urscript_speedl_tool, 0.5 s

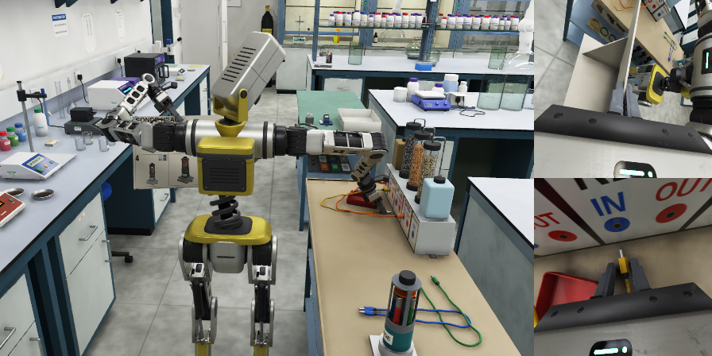R 521 867 1746, 58 82 0, 1 0 -100, 27. L -354 508 1840, 69 67 -29, 11 -48 -87, 3. Base. Camera 886, 1 38 92, 100 -2 0

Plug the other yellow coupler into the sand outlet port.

speedl(in_tool([-0.001, 0.001, 0.002, 0.00, 0.00, 0.00]), a=5) # right
rq_move(254) # right
speedl(in_tool([0.000, 0.000, 0.000, 0.00, 0.00, 0.00]), a=5) # left
rq_move(255) # left
set_base([0.000, 0.000, 0.000])
